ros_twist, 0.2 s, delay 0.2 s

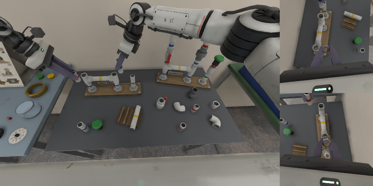R 584 91 210, 10 44 -89, 97 -25 -1, 25. L 527 304 200, 11 -44 -89, -97 -26 1, 25. Base. Head -2 54. Camera 143 -3 571, 58 -2 -81, -4 -100 0

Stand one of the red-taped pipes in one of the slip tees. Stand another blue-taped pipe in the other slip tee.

right_twist: {linear: {x: 0.005, y: 0.126, z: -0.020}, angular: {x: 0.00, y: -0.05, z: 0.00}}
right_gripper: {position: 0.016}
left_twist: {linear: {x: 0.175, y: -0.016, z: -0.010}, angular: {x: 0.00, y: 0.00, z: 0.00}}
left_gripper: {position: 0.000}
cmd_vel: {linear: {x: 0.000, y: 0.000}, angular: {z: 0.00}}
head: {pan: 0.00, tilt: 0.00}
